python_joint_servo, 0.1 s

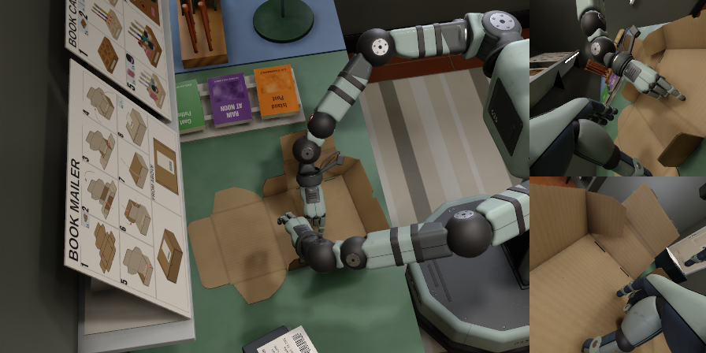R joints 98 9 47 62 13 -35 -93, 572 6 13, 1 1 -100, 11 99 2, 52, tips 17 -6 103, 13 80 106, 5 37 63, -9 33 55. L joints 104 23 46 53 -2 -51 -99, 653 109 128, 23 -20 -95, -5 98 -21, 81, tips 13 11 103, 18 -89 104, 3 -89 106, -11 -90 102. Torso joints 634. Base. Camera 802 930 1653, -6 -55 -83, -97 21 -7
right.servo_j([1.717, 0.155, 0.828, 1.090, 0.222, -0.609, -1.619])
right.gripper.move(0.052)
right.move_thumb(0.017, -0.006, 0.103)
right.move_index(0.013, 0.080, 0.106)
right.move_middle(0.005, 0.037, 0.063)
right.move_ring(-0.009, 0.033, 0.055)
left.servo_j([1.818, 0.394, 0.799, 0.919, -0.030, -0.896, -1.732])
left.gripper.move(0.081)
left.move_thumb(0.013, 0.011, 0.103)
left.move_index(0.018, -0.089, 0.104)
left.move_middle(0.003, -0.089, 0.106)
left.move_ring(-0.011, -0.090, 0.102)
torso.move(0.634)
base.move(0.000, 0.000, 0.000)

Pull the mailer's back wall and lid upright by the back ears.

right.servo_j([1.690, 0.124, 0.806, 1.055, 0.242, -0.606, -1.616])
right.gripper.move(0.051)
right.move_thumb(0.018, -0.006, 0.103)
right.move_index(0.011, 0.079, 0.106)
right.move_ring(-0.009, 0.033, 0.056)
left.servo_j([1.784, 0.395, 0.811, 0.877, -0.046, -0.924, -1.737])
left.move_thumb(0.013, 0.007, 0.104)
left.move_index(0.018, -0.086, 0.105)
left.move_middle(0.003, -0.086, 0.105)
left.move_ring(-0.010, -0.087, 0.102)
torso.move(0.633)
